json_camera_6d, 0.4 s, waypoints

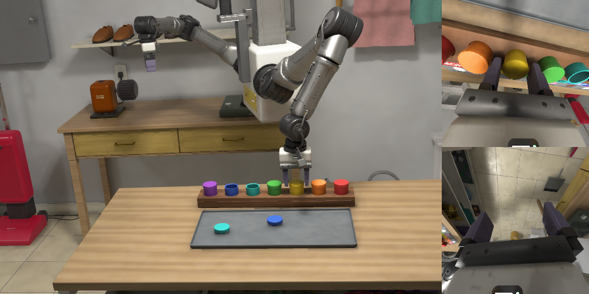R -296 -339 2363, 8 94 33, -18 -31 93, 94. L 234 104 1738, 8 94 33, -99 4 14, 50. Base. Camera 763, -8 -94 -33
{"right": {"position": [-0.296, -0.339, 2.363], "rotation": [-0.981, 0.134, -0.143, -0.178, -0.310, 0.934], "gripper": 0.094}, "left": {"position": [0.234, 0.104, 1.738], "rotation": [-0.119, 0.337, -0.934, -0.989, 0.040, 0.140], "gripper": 0.050}, "base": [0.000, 0.000, 0.000]}

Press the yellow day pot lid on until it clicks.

{"right": {"position": [-0.296, -0.339, 2.363], "rotation": [-0.981, 0.134, -0.143, -0.179, -0.310, 0.934], "gripper": 0.094}, "left": {"position": [0.233, 0.094, 1.734], "rotation": [-0.119, 0.335, -0.935, -0.990, 0.032, 0.137], "gripper": 0.017}, "base": [0.000, 0.000, 0.000]}
